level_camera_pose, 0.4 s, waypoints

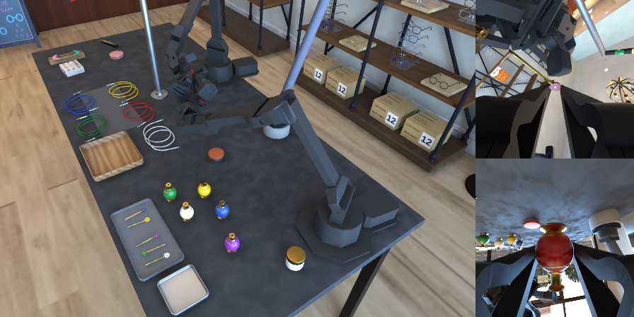R -125 678 1056, 57 54 -61, 76 -7 65, 36. L -148 552 1007, 3 -30 95, -69 -70 -20, 14. Camera 1590, 0 68 74, 100 0 0
R469669514557554439576493565036 L463638502503470595431430480014

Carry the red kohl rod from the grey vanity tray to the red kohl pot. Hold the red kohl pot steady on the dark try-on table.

R469669514556554438577494564027 L465643506506471595430431484011
